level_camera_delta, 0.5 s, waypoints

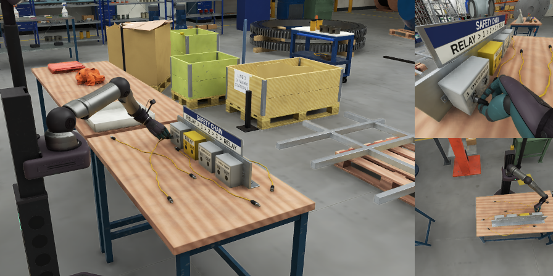R -219 869 2240, 49 78 38, 61 0 -79, 1, tips 13 37 124, 15 61 125, 7 45 63, -10 43 56, -22 42 51. Base. Camera 915, 0 37 93, 100 0 0

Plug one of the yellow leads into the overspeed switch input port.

R498501496501499499499t506524490i505473488m500500500r500500500l501499501 B501500500
